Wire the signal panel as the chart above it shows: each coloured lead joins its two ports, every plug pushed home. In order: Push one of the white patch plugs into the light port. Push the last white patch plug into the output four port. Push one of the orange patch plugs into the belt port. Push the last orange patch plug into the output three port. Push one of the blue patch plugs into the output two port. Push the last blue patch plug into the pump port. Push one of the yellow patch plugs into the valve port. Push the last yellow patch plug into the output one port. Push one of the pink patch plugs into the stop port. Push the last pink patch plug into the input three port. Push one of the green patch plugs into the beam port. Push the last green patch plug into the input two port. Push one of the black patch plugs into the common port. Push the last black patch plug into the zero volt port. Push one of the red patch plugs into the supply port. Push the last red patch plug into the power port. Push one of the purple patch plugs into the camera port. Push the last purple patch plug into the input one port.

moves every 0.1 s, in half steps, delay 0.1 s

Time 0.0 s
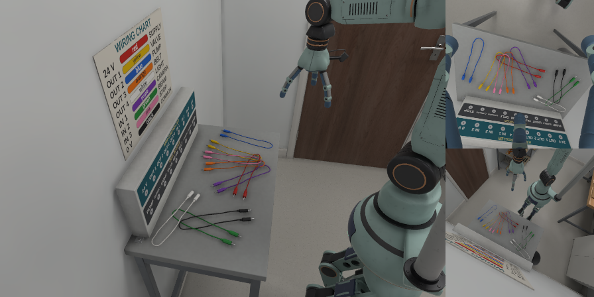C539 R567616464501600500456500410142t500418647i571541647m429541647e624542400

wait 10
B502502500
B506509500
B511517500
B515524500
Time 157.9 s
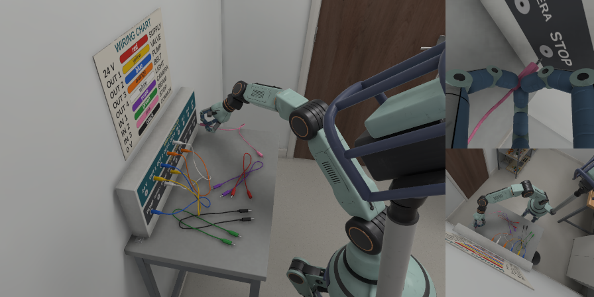C539 R478688520435574515484467593005t500489633i509505627m491507633e565625439

hold
hold
R488496501497500492500
R478494500496502485500
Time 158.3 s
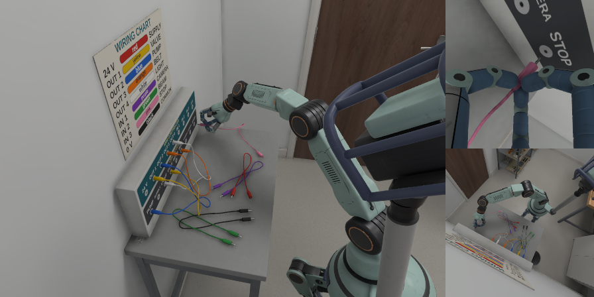C539 R477687521437576515483468593006t500489633i510506627m491507633e564627439

R481500502499502488500
R491504505500502496500
R497506505
R497506505
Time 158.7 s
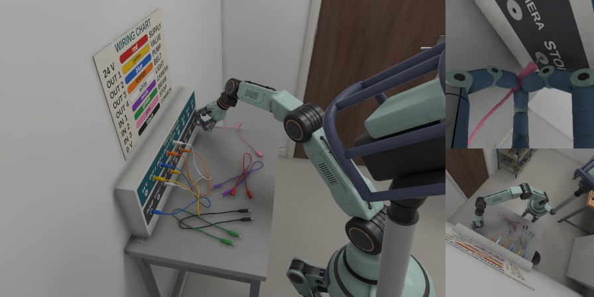C539 R475688521441579515483470594006t500489633i510506627m491507633e562630441

R494502504
R490498502m505495495
R487498500502500505500t500505496i499500501m506494494
R482498500502500510500m507494494
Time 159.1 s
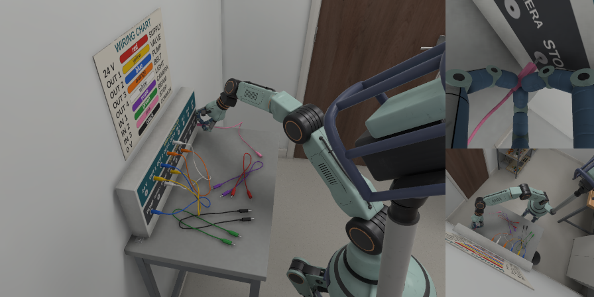C539 R474688522440579515483469594006t500488632i510506627m491506632e562631442

R476500504504500515500t500507496m508495494
R471504506505500518500i499499501
R464506505505500513500t500507497
R463506504502500510500i499499500
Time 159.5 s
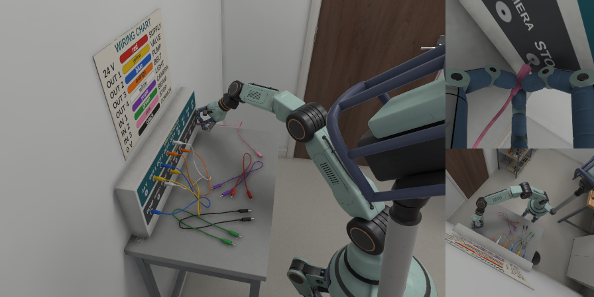C539 R473687523433572518487465593009t500487632i509505628m486505630e563629441

R467506500
R473508496
R501508498m508492495
R513504495m509492494
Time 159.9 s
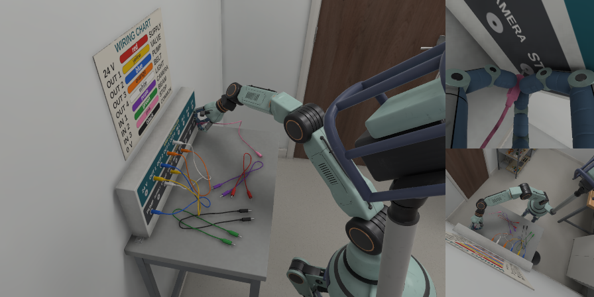C539 R470687522430570517487464593007t500488632i508505627m490509632e562630441

R513502495
Rt500505497i501501501m506493495
Rm505493496
hold
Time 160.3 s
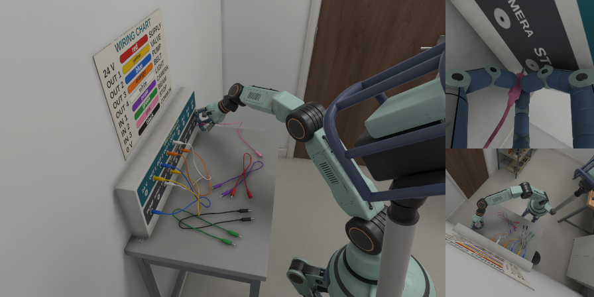C539 R471688522430570517487464593007t500488632i509505628m491509633e563628440

Rt500504498i504502502m503494497
hold
R514502493501498498500
R539506483499498497500i501500501
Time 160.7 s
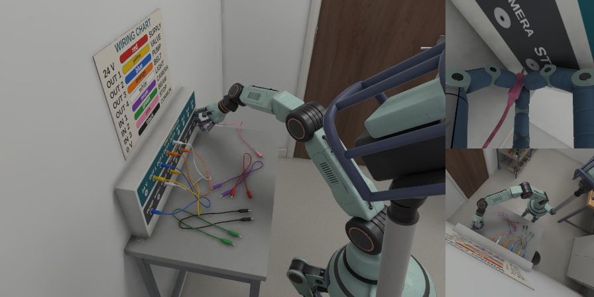C539 R473688522431570517487464592010t500487633i512507630m491509633e564627440

R557518463498494495500
R563538437498490490500m503493497
R555550431497490488500t500505497i498499499m504493496
R536552442496490489500m505492496
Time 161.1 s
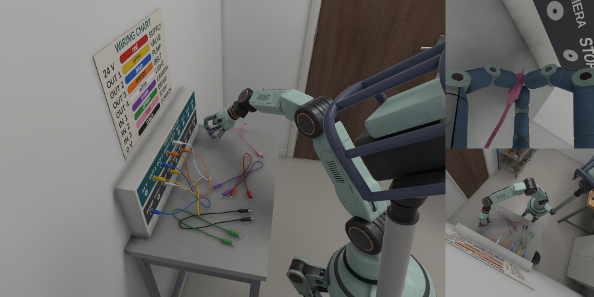C539 R485695510434574513480466592010t500487633i512507630m491508633e569618432

R517544464497492492500t500506496i497498498m506492495
R508532484498496495500t500507495i497498498m507491494
R500520496t500506496i499499499m505492495
R491512500t500504498i502501502m502493497
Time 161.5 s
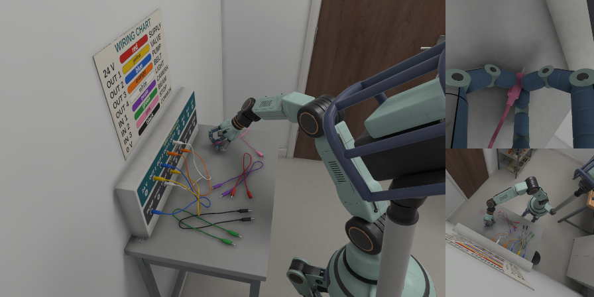C539 R488702505436576509475468591007t500487633i509505628m491508633e569618432

R490506502t500502499i502501501m501496499
R496502500t500500499i500500499m501500500
Rt500498499i501501499m499501499
Rt500496500i503502500m497502500
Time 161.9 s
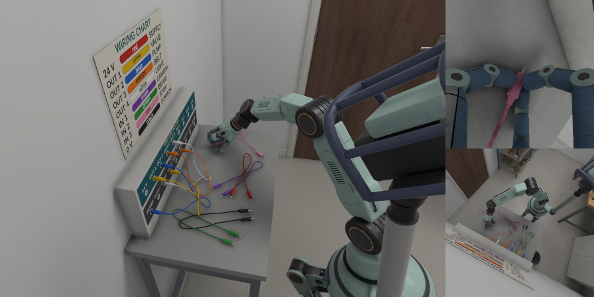C539 R486703505436577509475468591010t500486633i510506628m490510633e568618432

Rt500496500m496502499
Rt500497500i501500500
Rt500498500i501501501m496501500
Ri502501502m497499500
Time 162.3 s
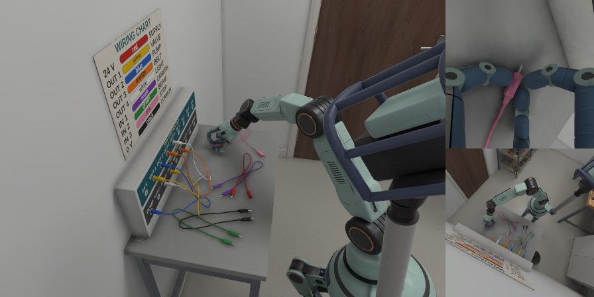C539 R486703505436577509475468592018t500481633i513507629m486511633e568618432

Ri503502503
R500498500m499499500
R500496500
R503492499
R507486499
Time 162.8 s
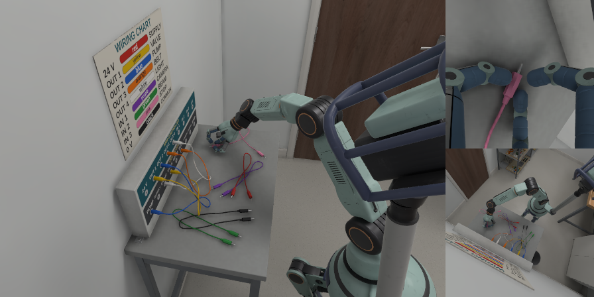C539 R486703505436577509475468592021t500481633i516509632m484510633e568618432

R512480499
R517474497499500493500
R524470496497498483500
R528466493496498476500
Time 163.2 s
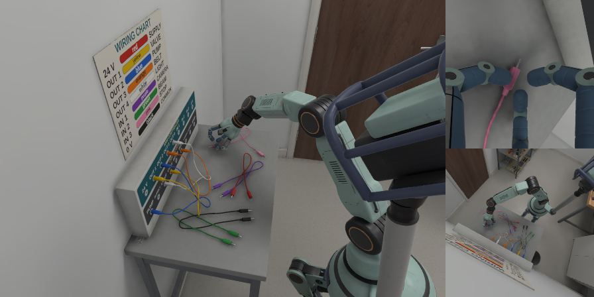C539 R490698504439579509474470592021t500481633i516509632m484510633e570616430

R529466494497500474500
R527466495497500474500
R527466495497500474500
R521474497497500479500
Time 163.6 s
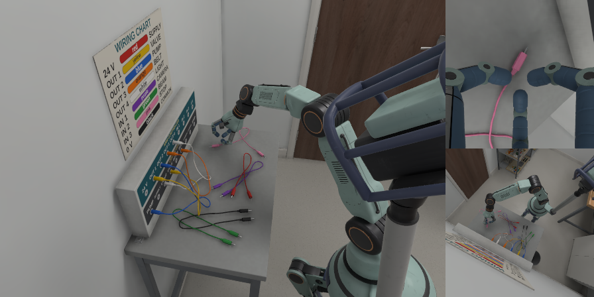C539 R496691503455589506468477592021t500481633i516509632m484510633e571614428

R510488498
R503498499
hold
hold
R489516508500488500500
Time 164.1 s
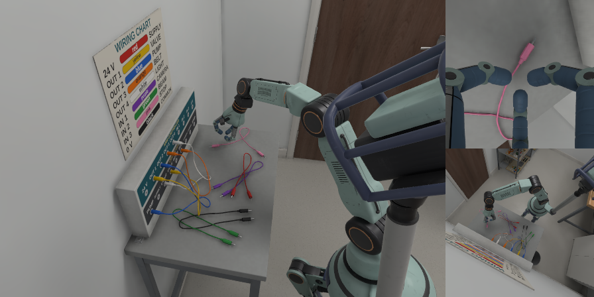C539 R499688503461592506467481592021t500481633i516509632m484510633e570614428

R482534516500472500500
R482538516500462500500
R486532511500460500500
R484534506500466500500
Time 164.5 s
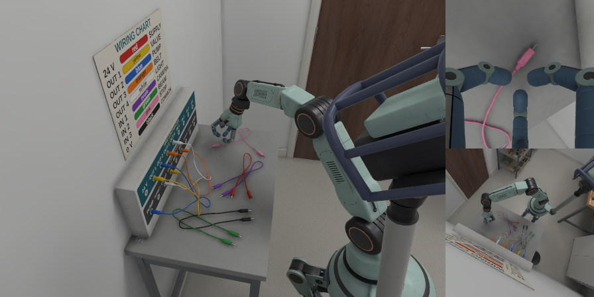C539 R496694505461592497448481583021t500481633i516509632m484510633e566622436

R480542504500474500500i501500501
R482538500500486500500
R487530498
R495526497
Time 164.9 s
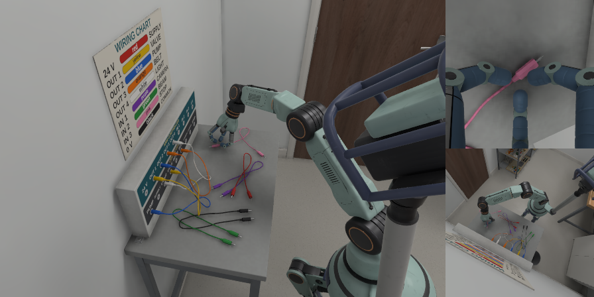C539 R492702505463592491435481574021t500481633i516509633m484510633e563628440

R498526499t500505500i495498500m504497500
R500516500i496498500
R502516501500500500500t500505500m504497500
Rt500505500m504497500
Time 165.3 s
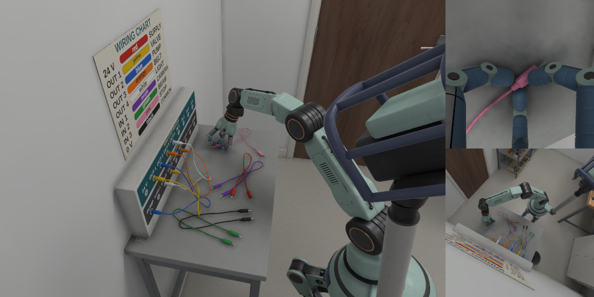C539 R491705505462592491435480574016t500485633i516509631m487508633e563629440

Rt500504500m502498500
Rt500504500m500500499
Rt500500499i500501501m501499499
R500512500t500502498i497499499m504497497
R500508500t500504497i494497498m508495495
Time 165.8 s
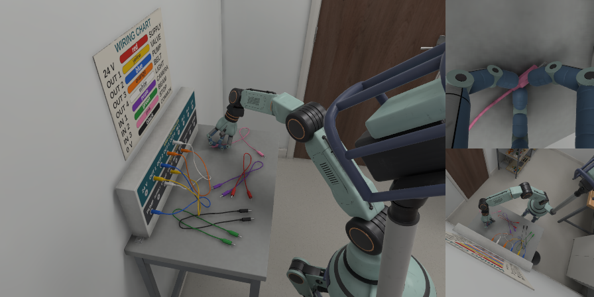C539 R491705505461592491435480573013t500490632i517509631m489507633e563629440

R498502499t500506496i491496497m509494494
R496494498
R496480498i495497499
R496466500t500504498i502500503m505496497
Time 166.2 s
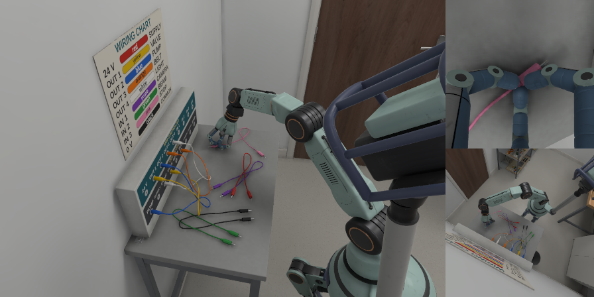C539 R491704505462592491435481574005t500491632i510506628m491506632e563628440

R497454501i500500502
R500452500i500500501m506495496
R503468499t500505498i499499500
hold
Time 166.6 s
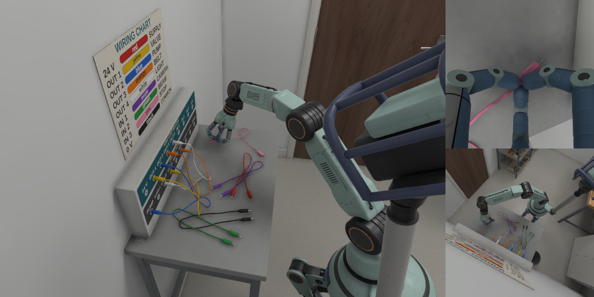C539 R491695505462592491435480574005t500491632i511506630m492507633e563627439

hold
Ri498499499m507494495
R499494502500502500500
R503470517499516506500
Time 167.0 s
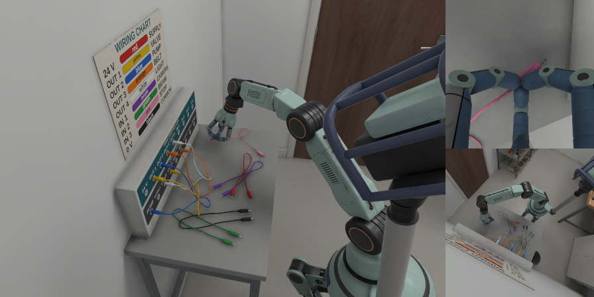C539 R491694505462592491435481574004t500492633i510505629m492507633e563627439

R504450533498534513500t500506496
R484462552500548518500
R460488565500554520500
R447506552499540515500
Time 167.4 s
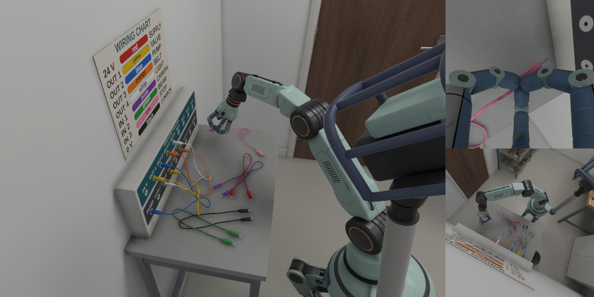C539 R488686514452588503460476588003t500492633i509505628m492507633e565627440

R446508530500522509500t500506496i498499500m508492494
R465504512502510505500t500507495i497498499m509492493
Rm509492492
Rt500507496i499499500m508492493
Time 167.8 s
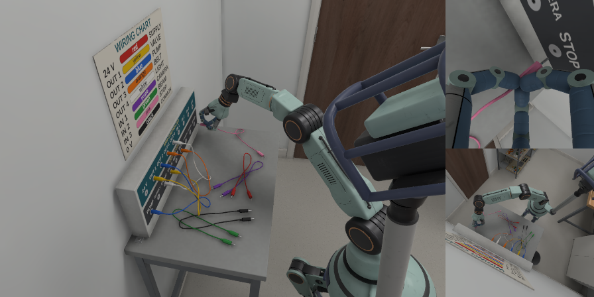C539 R479687520448585510476474594002t500492633i507504628m493507634e562631442

Rt500506496m507493494
R497500501
R487496498497502492500
R478494499496504485500
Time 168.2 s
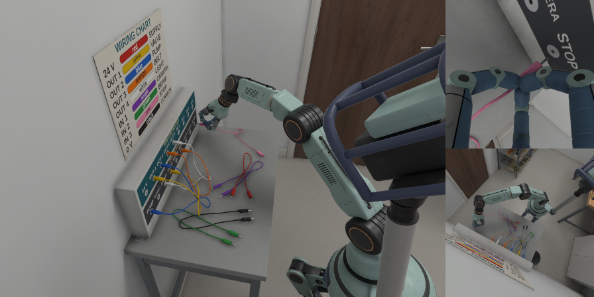C539 R479687520449585510476474594002t500492633i507504629m493507634e560633443

R483502503499504488500
R493508506
R497508505
R497506505
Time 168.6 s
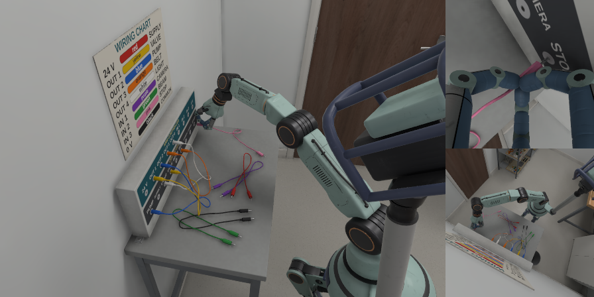C539 R476688521455589510476477594002t500492633i507504629m493507634e557639446

R495502502
R494498499
R491498500
hold
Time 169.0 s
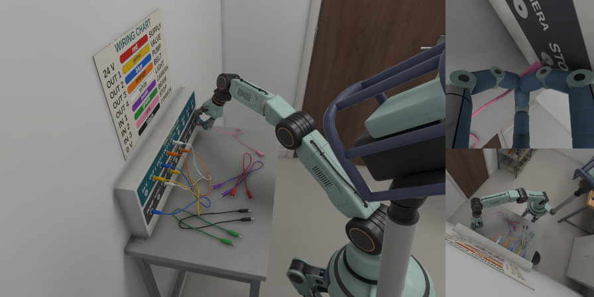C539 R475688521455588511476477594002t500492633i507504629m493507634e557641446

Rt500507495m509492493
Rt500508495i498499499m509492492
R496500500i497499499m510491492
hold
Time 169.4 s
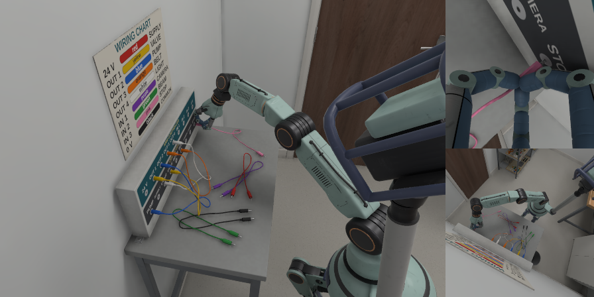C539 R475688521455589510476477594002t500492633i507504629m493507634e556642447

R496500500499500502500
R491500500503500512500i497498498
R486500502506500525500
R483498503507500532500
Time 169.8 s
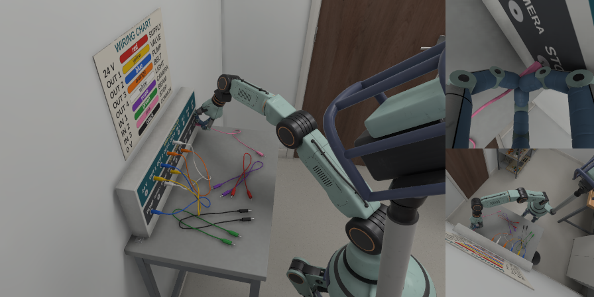C539 R474688521447584512479473594001t500492634i507504629m492507634e559636444

R478498505509500533500
R474500503507500528500
R478502505504502520500
R478502505503502512500
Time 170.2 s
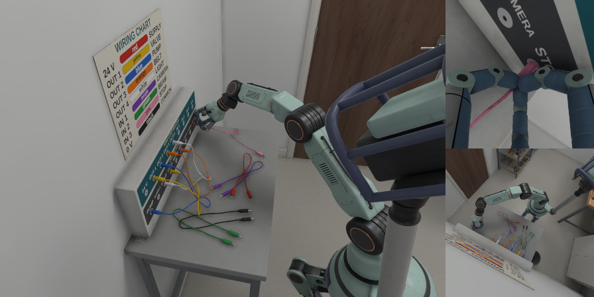C539 R472687522432571515485466593002t500490634i506503629m491505634e562630441

R480502504t500509496i500501501m509494494
R493502501t500508496i502502501m508495495
R505502498
R506502496
